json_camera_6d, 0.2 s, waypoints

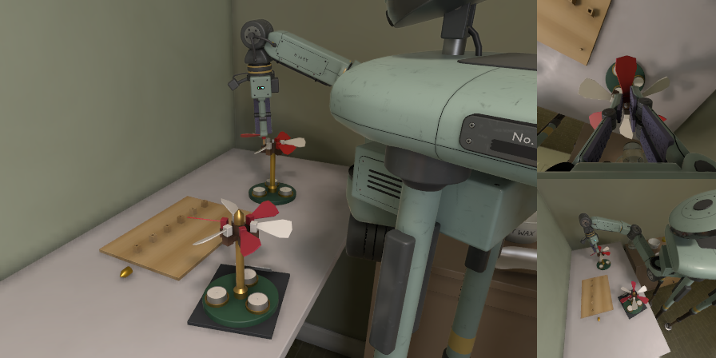R -14 -137 1106, 6 91 41, -3 -41 91, 10. Base. Camera 1362, 1 -92 -39
{"arm": {"position": [-0.014, -0.137, 1.106], "rotation": [-0.998, 0.063, -0.005, -0.030, -0.405, 0.914], "gripper": 0.010}, "base": [0.000, 0.000, 0.000]}

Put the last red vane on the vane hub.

{"arm": {"position": [-0.015, -0.132, 1.106], "rotation": [-0.996, 0.073, -0.047, -0.073, -0.409, 0.910], "gripper": 0.006}, "base": [0.000, 0.000, 0.000]}
